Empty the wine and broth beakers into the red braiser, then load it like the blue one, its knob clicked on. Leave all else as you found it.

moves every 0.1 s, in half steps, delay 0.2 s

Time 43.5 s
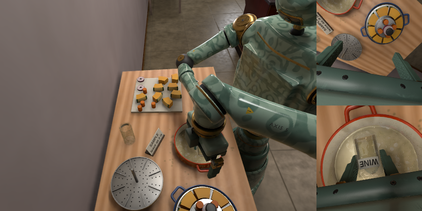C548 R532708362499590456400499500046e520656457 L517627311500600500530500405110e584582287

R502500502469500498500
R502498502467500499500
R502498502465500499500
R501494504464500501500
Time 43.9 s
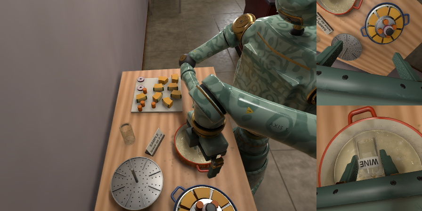C548 R532709362499579438400499501046e525663468 L517627311500600500530500405110e584582287

R501492506466500501500
R501494504478500499500
hold
R500500500498500500500
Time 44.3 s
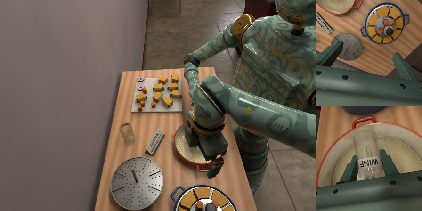C548 R532708363499561421400499501046e533670479 L517627311500600500530500405110e584582287

hold
hold
hold
R502498500
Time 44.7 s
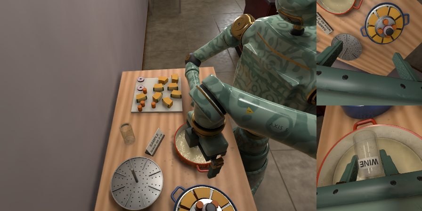C548 R532708363499558418400499501046e534670480 L517627311500600500530500405110e584582287

hold
hold
R500502498514500500500
R500504498526498500500
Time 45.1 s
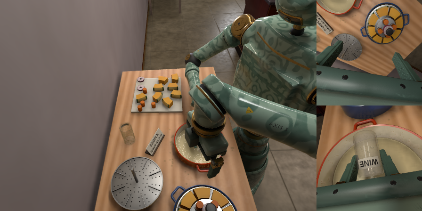C548 R532708363499558418400499501046e534670480 L517627311500600500530500405110e584582287

R501504496533498501500
R501502496535500501500
R500500498534500499500
R500498500534500499500
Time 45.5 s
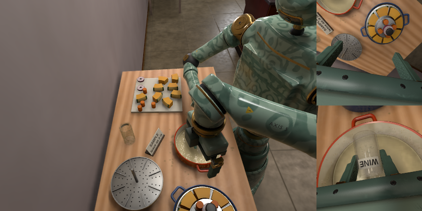C548 R532709362500569428400499500046e530667474 L517627311500600499530499405110e584582287

R500496500533500501500
R500494500533500501500
R500492500532500499500
R500486502532500499500
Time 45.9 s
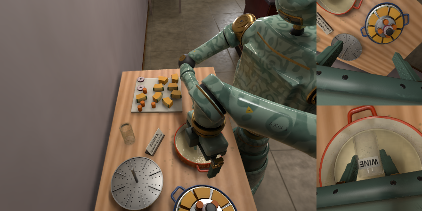C548 R532709362500586449400499500046e522658460 L517627311500600499530499405110e584582287

R501466504522502501500
R502448512514506500500
R504442540514510500500
R507446572520512499500
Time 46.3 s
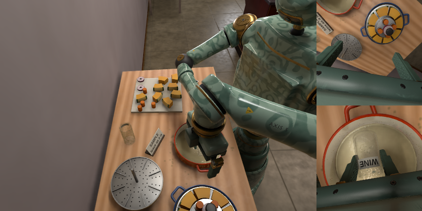C548 R532706362500594466400500500046e518652452 L517627311500600499530499405110e584582287

R507458598524516498500
R506472610528516496500
R506484618528516496500
R506490620528518496500
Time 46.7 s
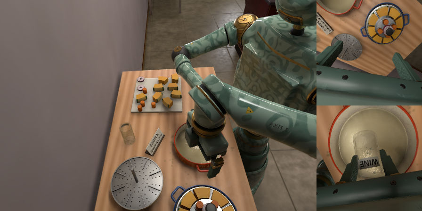C548 R534695375498598479400500509046e514642456 L517627311500600500530500405110e584582287

R508492620528518496500e500480567
R510494620527516494500
R510498620527516492500
R510498620527518492500
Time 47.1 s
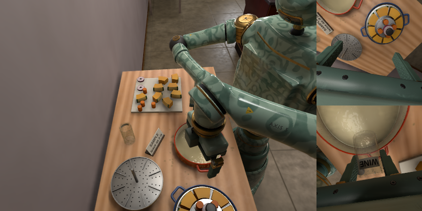C548 R535692403500600500403500523046e513635473 L517627311500600500530500405110e584582287

R512500620527518492500
R516500619527518490500
R518500619527516490500
R520500618525516488500
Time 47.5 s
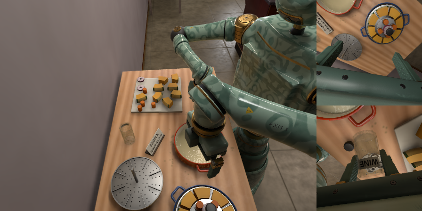C548 R537692424505599516406500533046e515632485 L517627311500600500530500405110e584582287

R522502618525516488500
R526504618525518488500
R530504617525518488500
R533504614524516486500
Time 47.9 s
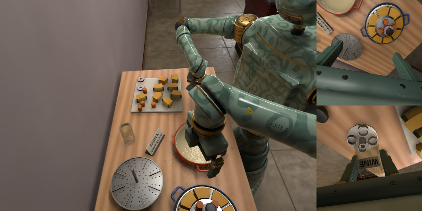C548 R541692449516593532410500544046e522628502 L517627311500600500530500405110e584582287

R537506612524516484500
R541508611524516484500
R546512608524516484500
R552518603522516485500
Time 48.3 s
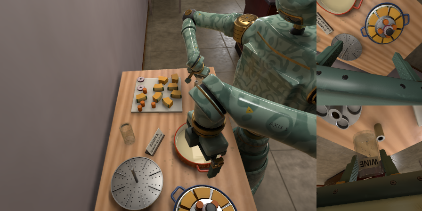C548 R547694473530585544417500555046e534624517 L517627311500600500530500405110e584582287

R559526596522516483500
R559536586520516483500
R550550563518514485500
R534560539514512488500
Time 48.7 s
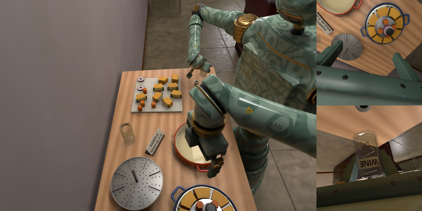C548 R558697494545572552424500565046e547624527 L517627311500600500530500405110e584582287

R519554517
R507540503
R502520500
R500506500500500500500
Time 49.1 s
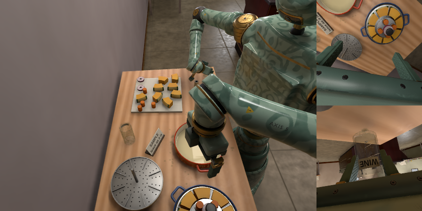C548 R565709503556562555430500571046e547628527 L517627311500600500530500405110e585582287

hold
hold
R500498500500500500524 L475508506499500504500
R500496498 L445520512498500510460
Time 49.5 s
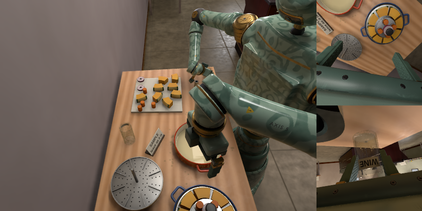C548 R565711503556562555430500571046e546629526 L517627311500600499530500405110e584582287

L421536516494500515460
R496494499 L408550520492502517460
R490478489 L404560520493502519466
R483458480 L406566520495502521500
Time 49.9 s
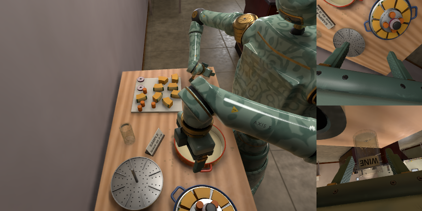C548 R565711503556562555430500571070e546629526 L505632314493600497530499405059e575587292

R476444473 L408568518495500523500
R474440472500502500500 L410568518493500523500
R475446471497512505500 L410568520493502523500
R475456471493524507500 L410570520493502521500
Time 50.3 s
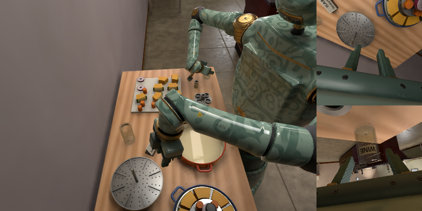C548 R561702499555563555430500571070e546625526 L485646318479598493529500404036e564597299

R475466469491532509500 L414574519493502521500
R471472468492536511500 L418572518493500521500
R469474466492536513500 L431562514495500519500
R467476467492536513500 L451548509496500515500
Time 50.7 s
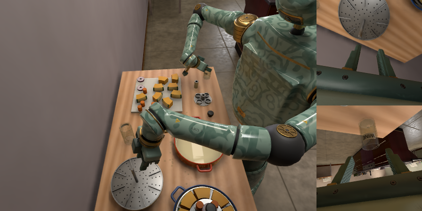C548 R555693492560569541443500582070e549622529 L467662322466594489528499404036e555609310

R467476467494536513500 L474526504498502510500
R464478465494536515500 L490508501
R462478465496536517500
R462480465496536515500
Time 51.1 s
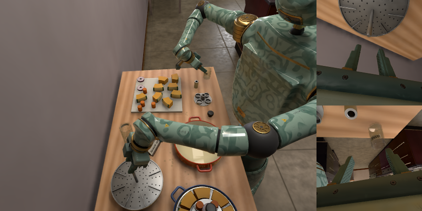C548 R548688485561576521467501594070e552620530 L459670324459590488527499404036e552614315

R463480467496536515500
R461480467498536516500
R461480467500536516500
R460480465500536516500
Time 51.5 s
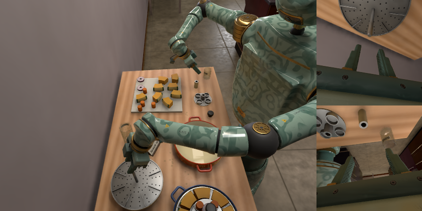C548 R540684479556582506489501599070e553619531 L458670324458590488527499404036e552614315

R458480466500536516500
R459480468502534516500 L502500500
R459480468504536516500
R459480468504536516500
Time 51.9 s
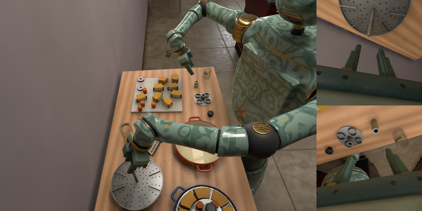C548 R532680472546588492516501599070e553618531 L458670324458590488527499404036e552614315

R457482470504536516500
R457482470506536515500
R457480470508536515500
R459480470508536515500
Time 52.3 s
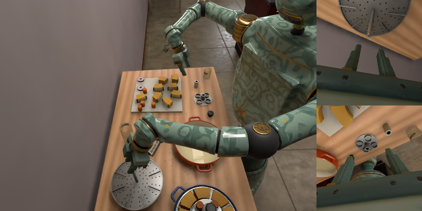C548 R523676465533593485541501591070e550618530 L459670324458590488527499404036e552614314

R459482472508536515500
R457482472510536513500e471490482
R457482472512534512500e464486475
R457482472512534512500
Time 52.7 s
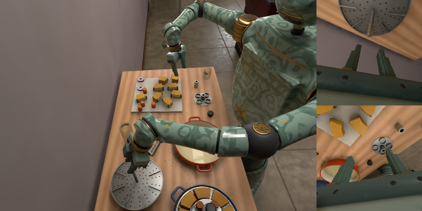C548 R514672459519597484563501577070e546617527 L459670324458590488527499404036e552614314

R457484472512536510500
R457484472512536510500
R459488472514536510500
R460490474513534508500
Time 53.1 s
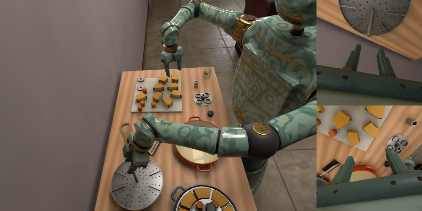C548 R504668453508599489581500559070e538615521 L459670324458590488527499404036e552614314

R466496477511530506500
R475498483509522505500
R487500492507512503500
hold
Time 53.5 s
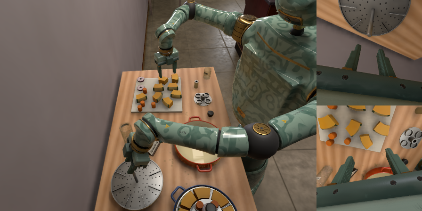C548 R496666448500600497593501537070e530613513 L459670324458590488527499404036e552614314

R500500500500500500500
hold
L500502500500500500493
L498520502
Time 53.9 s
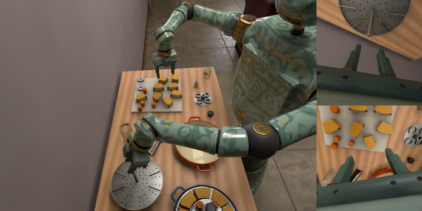C548 R494667447499600500595501532070e528613511 L459670324458590488527499404036e552614314

L499540506
L499554506e494522513
L499558504
L500552502
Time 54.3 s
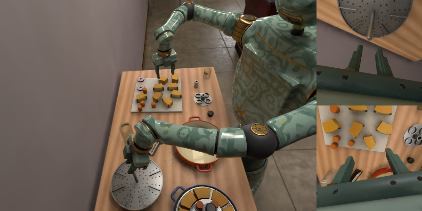C548 R494667447499600500595501532070e528613511 L458675325458590488527500404029e552617315

L502544502500498500493
R502498500 L500528500
L500518500500500500493
hold
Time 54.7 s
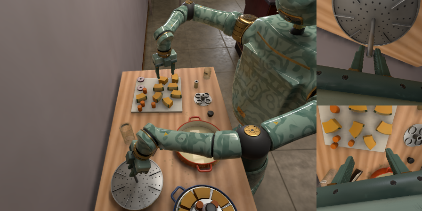C548 R494667447499600500595501532070e528613511 L458686325458590487528499404022e551622318

L502502500500500500494
hold
L502500500500500500496
L500496500500500500494
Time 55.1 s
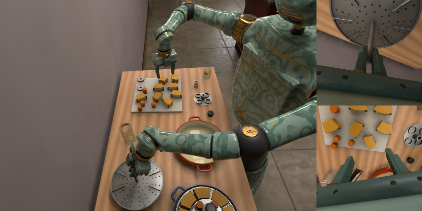C548 R494666447499600500595501532070e528613511 L458688325458590487528499404011e551623319

L502472502500500500494
L505444503
L522424513
L543418528
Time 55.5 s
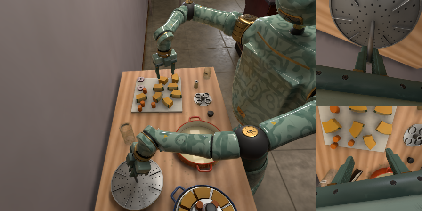C548 R494667447500600500595501532070e528613511 L458687325459590487528499404012e551623318

L567432543500498502500e530434443
L585452554e533434449
L596474561
L599482564
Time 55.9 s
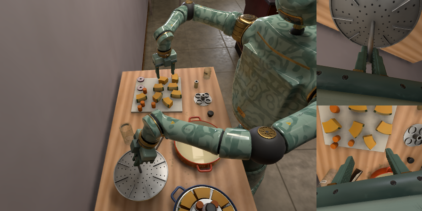C548 R494667447500600500595501532070e528613511 L466672331458590487529500404012e555611309

L599488564500498498500
L599492564
L599494564
L599496564500498500500
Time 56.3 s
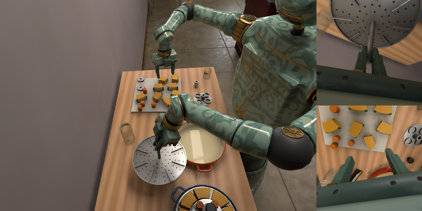C548 R494667447500600500595501532070e528613511 L486668343458590487530500404012e560601302

L601498564
L599500564
L599502564
L596506562
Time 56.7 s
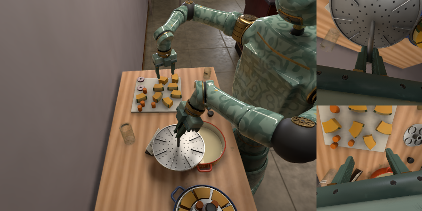C548 R494667447500600500595501532070e528613511 L509667358458590486531500405012e561592305

L585514556500498500500
L567524545
L538540527
L516550510
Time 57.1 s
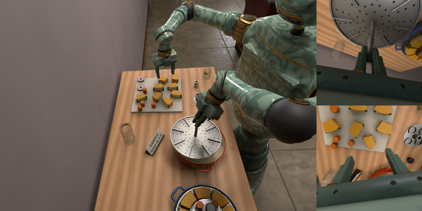C548 R494667447500600500595501532070e528613511 L525669369458590486531500405012e559588312

L504552501
L502546500
L502526502
L502508502
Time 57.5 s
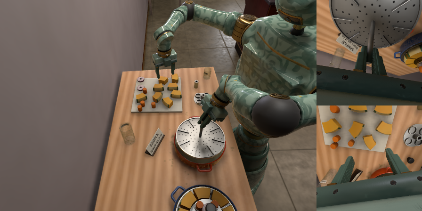C548 R494667447499600500595501532070e528613511 L530679372458590486532500405012e555593317

L502498500
hold
hold
hold
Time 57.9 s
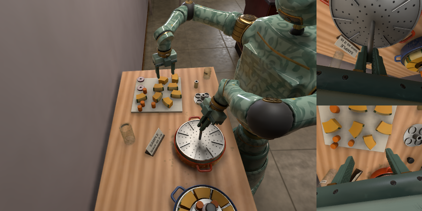C548 R494666447499600500595501532070e528613511 L530682372458590486532500405012e554596318

hold
L502496500
hold
hold
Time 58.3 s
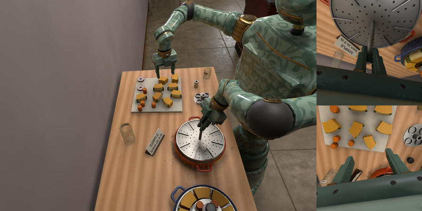C548 R494667447499600500595501532070e528613511 L530682372458590486532500405012e554596318

hold
L500506502502500500500
L500514502502500498500
L500518502
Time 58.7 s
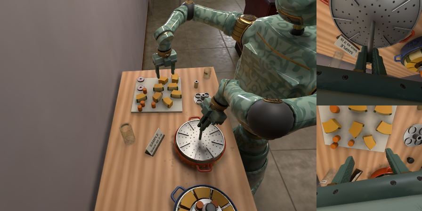C548 R494667447499600500595501532070e528613511 L531682372458590486532500405012e554595318

L500514502
L500508500
hold
hold
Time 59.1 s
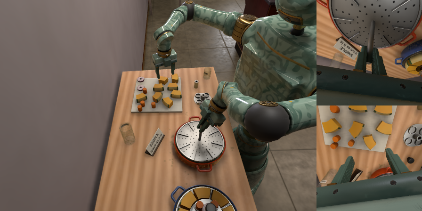C548 R494667447499600500595501532070e528613511 L530686372459590487532500405012e553598318

hold
R510506525500504500500 L502498500502500500524
R520514552500510500488
R528530577500514500500 L502496502
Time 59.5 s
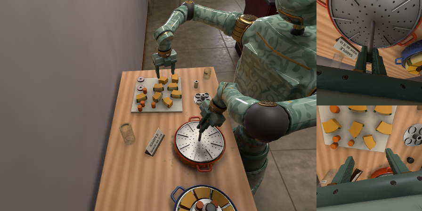C548 R494667447499600500595501532070e528613511 L530686372459590486532500405012e553599318

R531544588500516500500 L502492502
R532556590500518500500 L502474500
R531560588500520500500 L502454500
R531564584500520500500 L502440498500500498500
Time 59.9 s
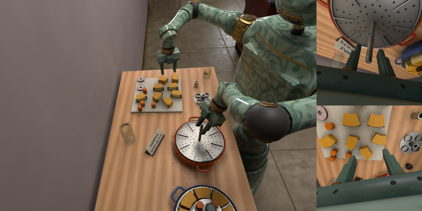C548 R499673461499600499597501524058e539616522 L530685372459590487532501405036e553598317

R531566584500518500500 L503438491499500496500
R530568582500518500500 L505448467503500491500
R528568577500518500500 L509460438504500487500
R521560560502514502500 L513474413506500483500e562504404
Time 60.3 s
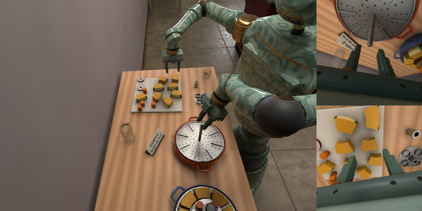C548 R506688481499600499600501508058e558618533 L531673371460591487531500405036e559588312

R516546542502510502500 L516482401506500483500e573518396
R509526523500506500500 L515488397506500483500e581522403
L515490397505500481500
L515492397505498481500
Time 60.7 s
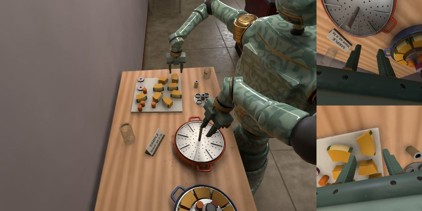C548 R510699492499600500600501499058e563618535 L533668355470595491531501405036e570589296

L517494394505498481500
L516496392505500481500
L515498395503500481500
L515500397504500483500
